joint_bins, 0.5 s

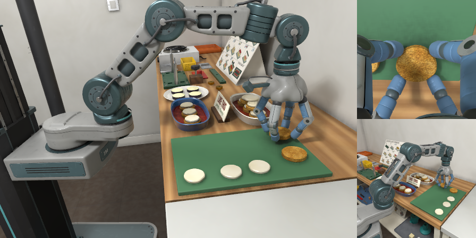R joints 6 0 39 66 0 74 -61, 703 -61 44, 0 0 -100, 57 82 0, 54, tips 0 -37 157, 36 0 157, 0 36 158, -36 0 157. Torso joints 504. Base. Camera 497 -712 390, -10 90 -42, 99 7 -8

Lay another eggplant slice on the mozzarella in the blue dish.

119 123 77 164 128 143 142 80 128 128 128 128 128 128 128 128 128 128 128 128 128 128 128 128
